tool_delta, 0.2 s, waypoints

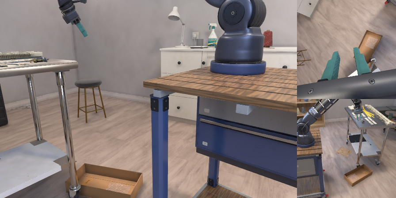R -320 -43 1112, 36 82 45, 35 33 -88, 31. Camera 966, -1 27 96, 100 2 0

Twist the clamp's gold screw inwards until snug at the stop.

R389503459514507476500
